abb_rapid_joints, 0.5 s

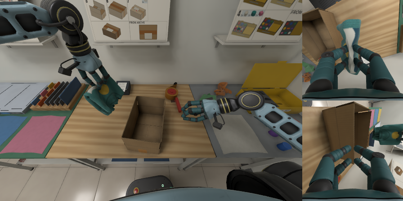R joints -40 65 36 134 113 -60 -53, 365 -207 252, 26 78 -57, 18 54 82, 5, tips 19 -10 131, 19 11 131, -19 11 131, -19 -10 131. L joints 132 34 -118 92 -58 85 107, 492 152 371, 6 -1 -100, 52 85 3, 1, tips 19 6 131, 19 -11 132, -19 -12 132, -19 7 131. Torso joints 766. Base. Head -9 49. Camera 130 -13 643, 65 -10 -75, -15 -99 0
T_ROB_R: MoveAbsJ [-39.6,65.2,36.0,134.1,112.9,-60.1,-52.5], vmax, fine, tool0;
T_ROB_R: g_MoveTo 4.7;
T_ROB_R: Set_thumb [18.6,-10.3,131.3];
T_ROB_R: Set_index [18.6,10.6,131.0];
T_ROB_R: Set_middle [-18.6,10.6,131.2];
T_ROB_R: Set_ring [-18.6,-10.4,130.9];
T_ROB_L: MoveAbsJ [132.5,33.6,-118.4,91.7,-58.2,85.2,107.2], vmax, fine, tool0;
T_ROB_L: g_MoveTo 1.4;
T_ROB_L: Set_thumb [19.1,6.2,131.0];
T_ROB_L: Set_index [18.6,-11.4,132.0];
T_ROB_L: Set_middle [-18.6,-11.8,131.6];
T_ROB_L: Set_ring [-18.6,7.1,130.9];
Set_torso [765.6];
Set_base [0.0,0.0,0.0];
Set_head [-8.6,48.7];

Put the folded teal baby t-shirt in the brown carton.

T_ROB_R: g_MoveTo 4.4;
T_ROB_R: Set_index [18.6,11.0,131.3];
T_ROB_R: Set_middle [-18.6,10.9,131.2];
T_ROB_R: Set_ring [-18.6,-10.7,130.5];
T_ROB_L: MoveAbsJ [131.2,29.9,-113.2,93.3,-57.0,87.2,94.9], vmax, fine, tool0;
T_ROB_L: g_MoveTo 0.0;
T_ROB_L: Set_thumb [18.5,-20.9,113.4];
T_ROB_L: Set_index [18.6,29.7,102.2];
T_ROB_L: Set_middle [-18.6,27.6,103.3];
T_ROB_L: Set_ring [-18.6,-29.4,103.2];
Set_base [0.1,0.0,0.0];
